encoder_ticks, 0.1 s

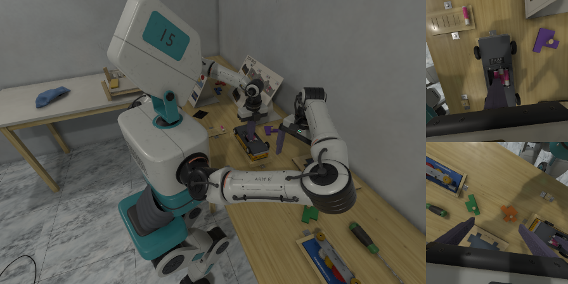R joints 142 57 -123 108 -62 94 -136, 399 -299 933, 0 0 -100, 0 100 0, 128. L joints 119 3 -114 79 -57 76 138, 459 -24 846, 0 0 -100, 95 -32 0, 0. Torso joints 200. Base. Camera -156 -571 1506, 44 62 -65, 79 -61 -5
3661,2698,646,3274,1345,3120,497,128,3397,2079,751,2949,1405,2916,3614,0,200,0,0,2048

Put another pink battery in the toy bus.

3662,2698,646,3273,1345,3120,497,128,3404,2082,756,2946,1409,2925,3609,0,200,0,0,2048
